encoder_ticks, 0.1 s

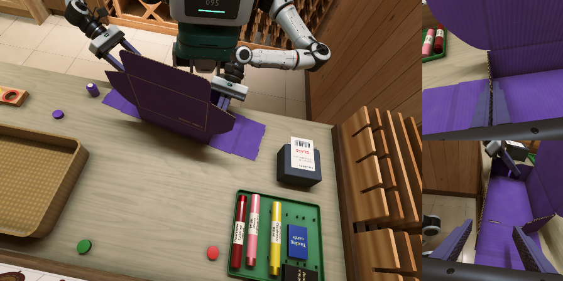R joints 80 110 -82 130 -42 51 -69, 347 -265 929, 37 73 -57, 92 -38 11, 80. L joints 76 33 -81 118 -150 71 67, 562 20 892, 76 -31 -57, -37 -93 0, 2. Torso joints 249. Base. Camera 976 -53 1555, -47 8 -88, 1 100 8
2961,3300,1117,3527,1571,2630,1265,80,2908,2423,1127,3390,345,2859,2813,2,249,0,0,2048

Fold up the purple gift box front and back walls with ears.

2934,3237,1082,3485,1554,2586,1237,80,2907,2423,1126,3389,344,2858,2813,0,249,0,0,2048
